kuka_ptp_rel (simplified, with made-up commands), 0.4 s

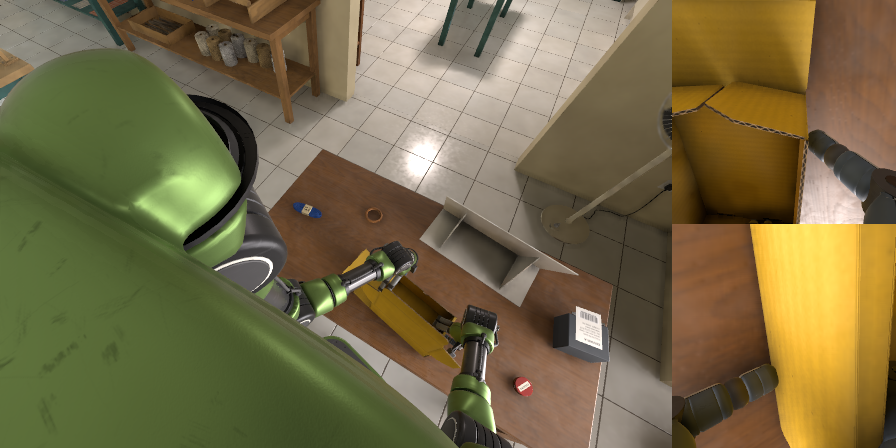R joints -13 7 58 -15 -73 -74, 425 -109 785, -9 41 -91, 1 91 41, 7, tips 0 -12 128, 12 12 131, -12 13 130. L joints -15 -3 79 -2 -40 -165, 461 104 843, -9 -12 -99, 99 -6 -8, 103, tips 0 26 146, 12 -96 133, -12 -93 134. Torso joints 823. Base. Camera 78 46 1811, 35 34 -88, 70 -72 0

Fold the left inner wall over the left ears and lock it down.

R: PTP_REL {A1 -0.15, A2 -0.06, A3 0.17, A4 -0.24, A5 -0.14, A6 0.10}
R: GRIP(0.0)
L: PTP_REL {A1 0.04, A2 0.72, A3 0.31, A4 0.36, A5 -2.28, A6 -0.32}
L: GRIP(101.5)
